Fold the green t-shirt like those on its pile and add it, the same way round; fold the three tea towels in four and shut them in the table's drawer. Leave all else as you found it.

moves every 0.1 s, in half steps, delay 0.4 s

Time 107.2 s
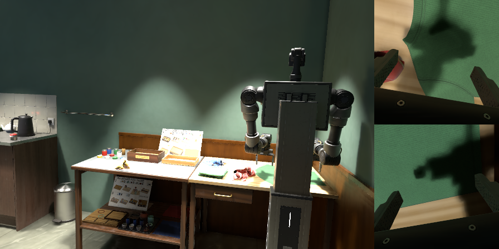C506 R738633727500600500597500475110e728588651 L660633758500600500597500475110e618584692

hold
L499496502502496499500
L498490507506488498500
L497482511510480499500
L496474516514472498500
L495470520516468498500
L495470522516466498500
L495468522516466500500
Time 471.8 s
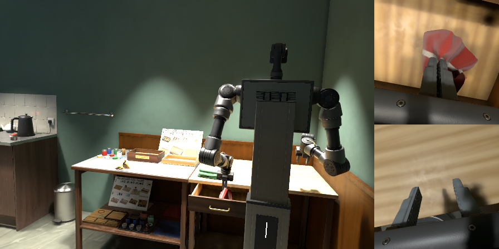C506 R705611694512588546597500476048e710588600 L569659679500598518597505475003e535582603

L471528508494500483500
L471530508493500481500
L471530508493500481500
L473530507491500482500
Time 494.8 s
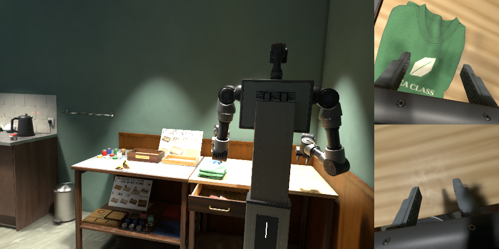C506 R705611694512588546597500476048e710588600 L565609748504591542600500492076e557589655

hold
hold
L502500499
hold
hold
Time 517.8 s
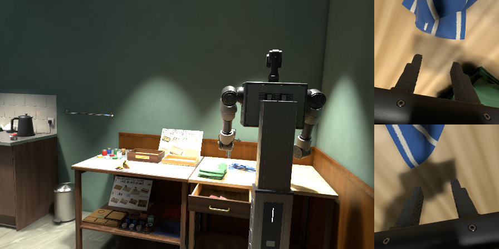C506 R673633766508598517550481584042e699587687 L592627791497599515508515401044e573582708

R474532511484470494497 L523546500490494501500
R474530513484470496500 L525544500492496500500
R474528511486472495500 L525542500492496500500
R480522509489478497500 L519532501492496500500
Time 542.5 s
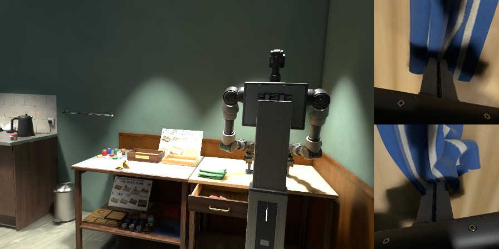C506 R707651760508598518500482598002e711585675 L634651774505598518467519407003e578585713

R500450515533494506500 L501450518527506478500
R501450512534494504500 L502450516528506480500
R500448506533492500500 L501448510529506484500
R498448501532492498500 L501446504529508486500
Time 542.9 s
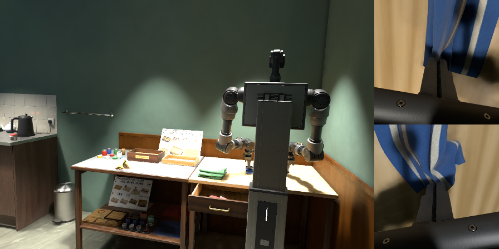C506 R707643763504594535499465594002e711588668 L634643777516594531468535412003e571586710

R499448498532492496500 L501446502529508486500
R499448498534492495500 L501446502531508486500
R499446498534492495500 L501448502532508488500
R499446496534494495500 L501448502532508488500
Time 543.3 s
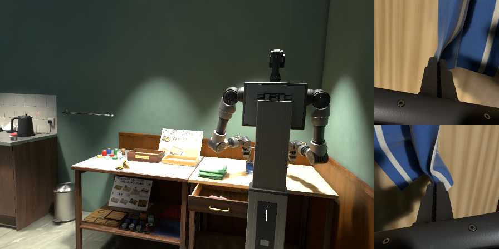C506 R707632765501583555495445583002e713590659 L634632780529583548470555422003e557585710

R499444496534494495500e511500456 L501446502532506488500
R498444494533496491500e501502458 L500442500532504489500
R498442492532498489500e492502461 L499440496533500491500
R499438490532502488500 L498438494533496493500
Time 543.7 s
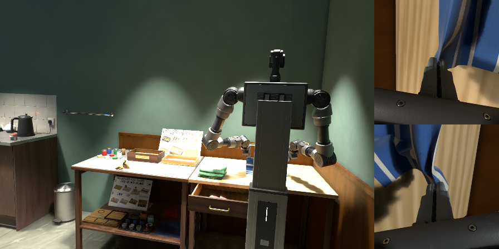C506 R707621764499568573489427568002e720590649 L635621781540568562472573438003e545582710

R499436488531504486500 L498436492532494496500
R499436488529506484500 L498436492532494498500
R497436488531506484500 L498436492534492497500
R495436487531506486500 L497436490534492497500
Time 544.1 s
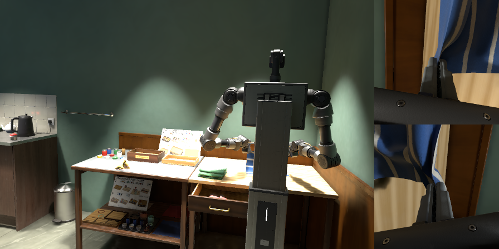C506 R706609763501550587482415549002e721590641 L634609780546549574477587457003e540581707

R496438486529506486500 L497438490532492496500
R499448488524504488500 L498448492526494497500
R500466492516504492500 L498466494518496497500
R499482496509502496500 L499482498510498499500
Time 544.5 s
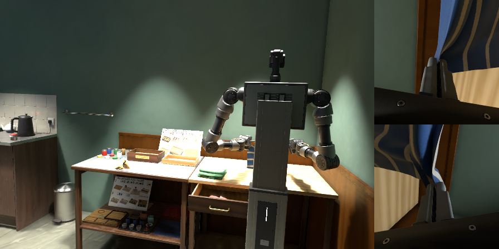C506 R706597761508533594475409533002e716591634 L634597779544532584480594474003e544585700

L500494500504500499500
R500500500
hold
hold
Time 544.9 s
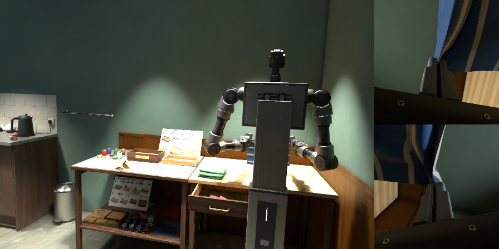C506 R705586758513515598468407518002e711591630 L633586777541515590482598492003e547587694

hold
hold
hold
hold
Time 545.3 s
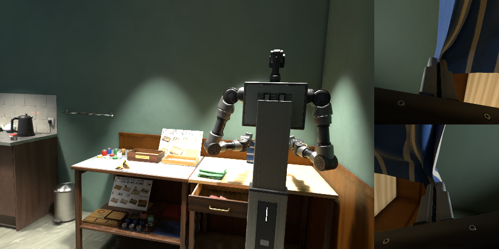C506 R705586758513514598467407518002e711591630 L633586777541514590483598493003e547587694

hold
hold
hold
hold
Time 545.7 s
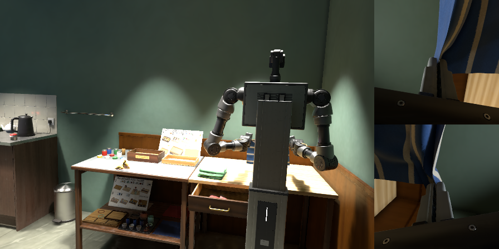C506 R705586758513514598467407518002e711591630 L634586777541514590483598493003e547587694

hold
hold
hold
hold
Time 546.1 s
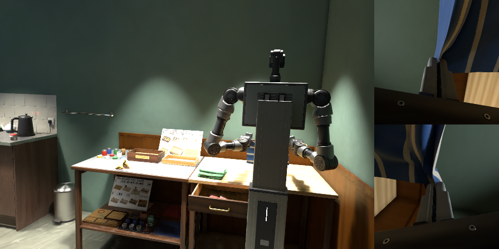C506 R705586758513514598467407518002e711591630 L634586777541514590483598493003e547587694

hold
hold
hold
hold
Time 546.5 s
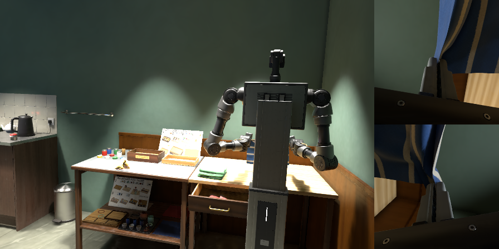C506 R705586758513514598467407518002e711591630 L634586777541514590483598493003e547587694

hold
hold
hold
hold
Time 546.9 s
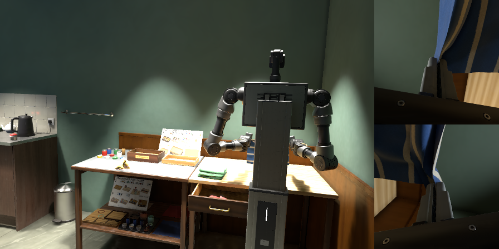C506 R705586758513514598467407518002e711591630 L634586777541514590483598493003e547587694

hold
hold
hold
hold
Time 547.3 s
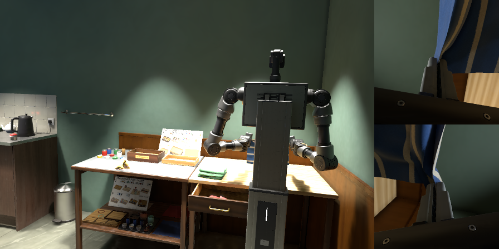C506 R705586758513514598467407518002e711591630 L634586777541514590483598493003e547587694

hold
hold
hold
hold
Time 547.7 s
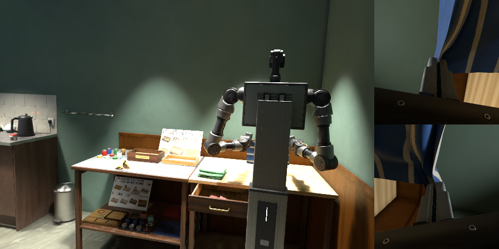C506 R705586758513514598467407518002e711591630 L634586777541514590483598493003e547587694

hold
hold
hold
hold
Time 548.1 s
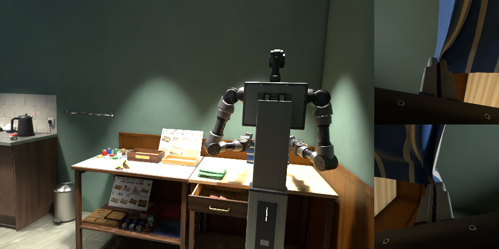C506 R705586758513514598467407518002e711591630 L634586777541514590483598493003e547587694

R497500490 L497500488
R494502477 L494502477
R490504461501498502500 L490504461
R487504452 L487506452500502500500
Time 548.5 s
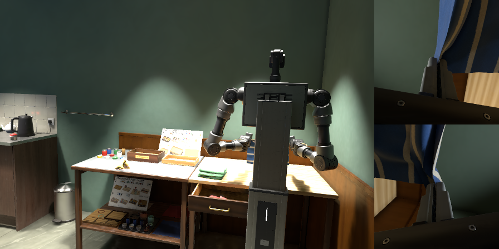C506 R705586758513514598467407518002e711591630 L634586777541514590483598493003e547587694

R486508448500496500500 L486506448
R487508450 L487508450500502500500
R487510452501498502500 L487510452
R488512454499498502500 L487514452498502501500
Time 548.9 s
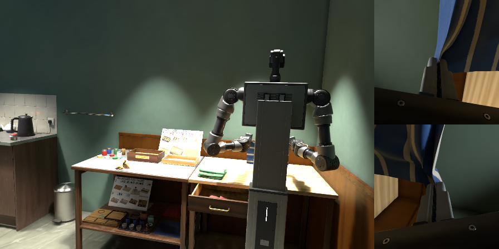C506 R704587753512514598468407518002e711590626 L632587771541514590483598493003e546587691

R488518454 L487518452
R488522454498498501500 L488522454498502501500
R488524454498498501500 L488524455498500501500
R490524455498498501500 L488526455496500501500
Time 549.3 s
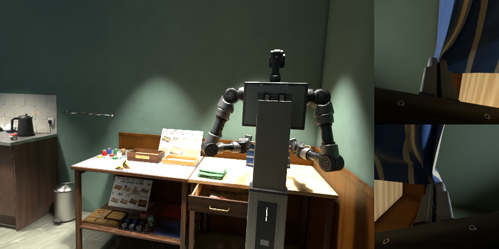C506 R701589742510515598468407517002e711588615 L629589761542515589482598492003e542587682

R490526455496498501500 L490526455
R492526461 L490526461498502501500e482492480
R496526486498500501500 L496526486498502501500e490496501
R502530516496500501500 L502528516496500501500e503502518
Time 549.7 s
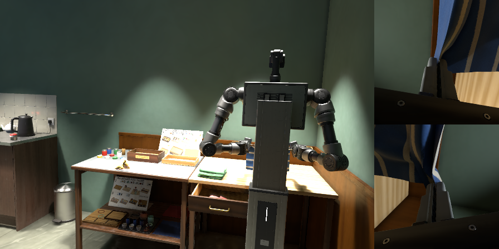C506 R698593733509517598468407518002e711585605 L627593751543516589482598491003e538585674

R510530539 L510530537496498501500
R514530544496502501500 L512532545496498501500
R513530542496502501500 L512530545496500501500
R511530541496502501500 L511528543496500501500
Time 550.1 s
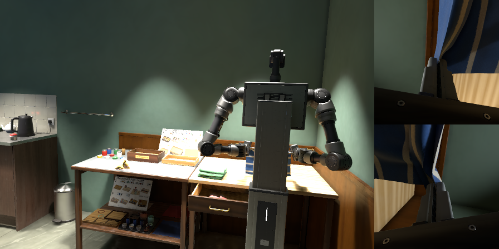C506 R697599727508518598469407520002e711582599 L625598745544518588481598489003e535584670

R509530541496502499500 L508530539496498501500
R509530541496502499500 L509530541494498502500
R511530543494502502500 L509530543
R511528543494502502500 L511528543495500503500
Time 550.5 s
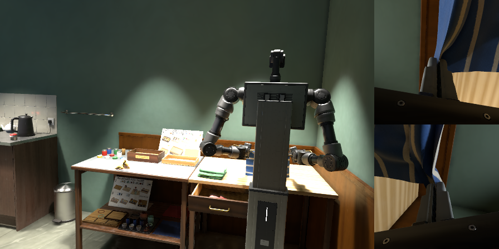C506 R699605736509521597470407523002e711585607 L628605754543521588481597486003e538586676

R511528543494502500500 L511528543
R511528543496504499500 L511528543494498502500
R511528543496504501500 L509530543494498502500
R511528543494502502500 L511528543
